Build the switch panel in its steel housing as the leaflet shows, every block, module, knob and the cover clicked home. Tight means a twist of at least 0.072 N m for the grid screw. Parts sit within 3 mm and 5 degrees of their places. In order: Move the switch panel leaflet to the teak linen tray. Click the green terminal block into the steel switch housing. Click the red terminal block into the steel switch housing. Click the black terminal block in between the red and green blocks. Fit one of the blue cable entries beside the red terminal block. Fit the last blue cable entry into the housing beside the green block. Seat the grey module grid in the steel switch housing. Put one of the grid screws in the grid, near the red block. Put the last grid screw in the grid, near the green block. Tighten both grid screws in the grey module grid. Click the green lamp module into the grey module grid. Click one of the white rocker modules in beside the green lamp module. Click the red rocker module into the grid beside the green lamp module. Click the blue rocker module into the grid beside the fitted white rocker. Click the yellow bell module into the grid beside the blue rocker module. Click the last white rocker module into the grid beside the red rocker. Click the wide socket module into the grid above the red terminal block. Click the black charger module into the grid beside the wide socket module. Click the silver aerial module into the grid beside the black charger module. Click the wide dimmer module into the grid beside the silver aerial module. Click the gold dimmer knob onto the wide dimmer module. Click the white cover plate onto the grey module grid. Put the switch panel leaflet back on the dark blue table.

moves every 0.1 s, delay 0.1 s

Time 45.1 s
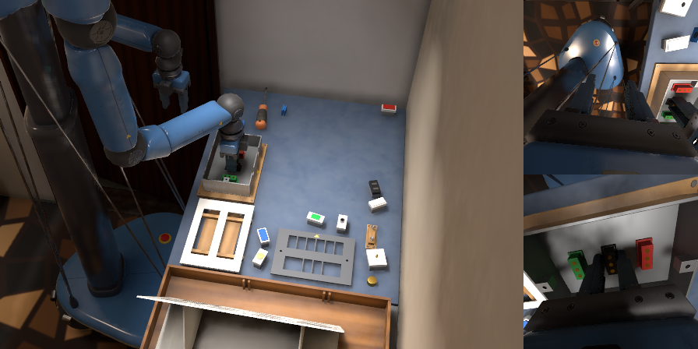C549 R475842561500600500519500598024e415769510 L432818598500600500594500465048e364756639

R500489500 L515504502500498500475
R500477499 L531508504500495500500
R498476494500501500500 L542510505500494500500
R496479487500504501500 L548510506500493500500
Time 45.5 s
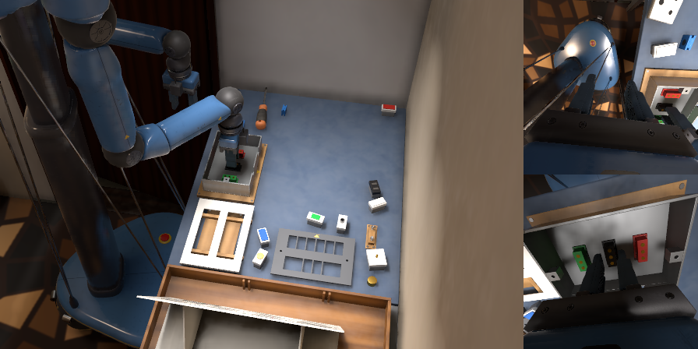C549 R475835561500600500519500598024e414769510 L441820599500600500595500469048e366759632

R492479474499508501500 L551510507501493500500
R488480462499511500500 L551511507501493500500
R485487455500513500500 L549513507500492499500
R484495452500514500500 L547514506500493499500
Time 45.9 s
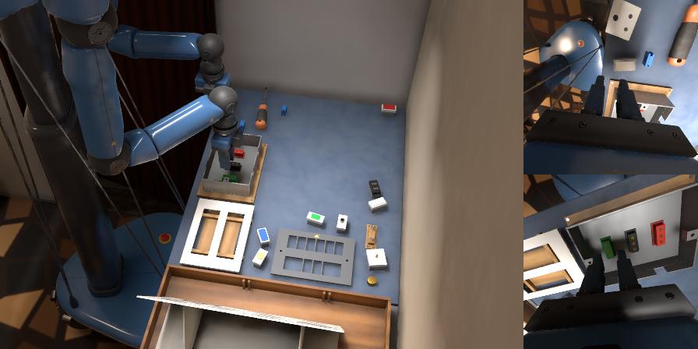C549 R471826548500600500532500595024e406769504 L464825602500600500598500480023e383767620

R484502454499513500500 L540516505501494500500
R486507460499511500500 L531517504501495500500
R490509471500509500500 L518517503
R494509481499506500500 L507516501500499499500
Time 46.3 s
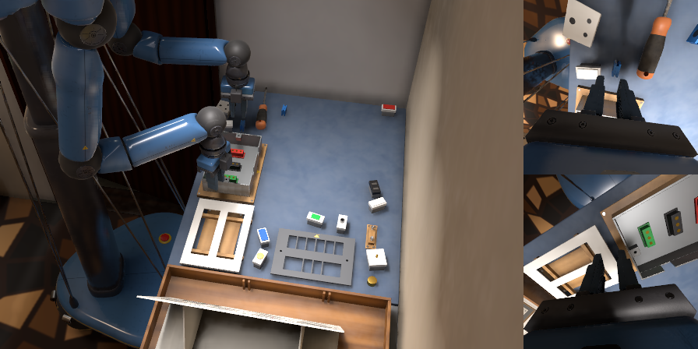C549 R464826529500600501548500588024e391766499 L480831604499600500599501488023e400769616

R497505491499503500500 L501510500
R498503497
hold
L500501500
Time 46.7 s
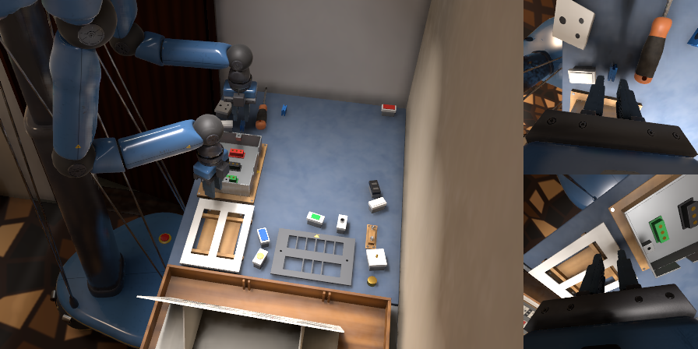C549 R463828526500600500552500585024e388765499 L481835604500600500599500489023e402769615

R500501500
hold
L500503501
L501512503500502500500
L502522505500504500500
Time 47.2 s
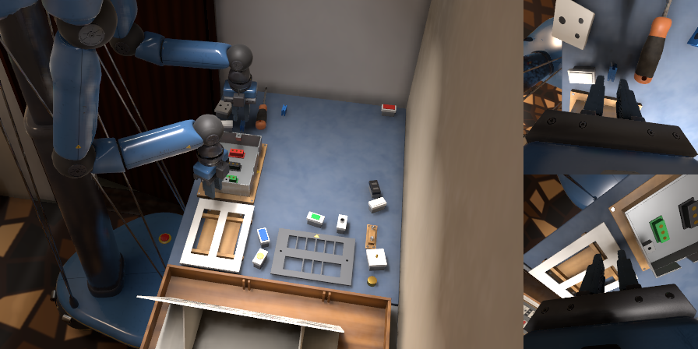C549 R463828526500600500552500585024e388765499 L481835604500600500599500489023e402769615

L502522504500503500500
L501518501
L500512500
L500508500
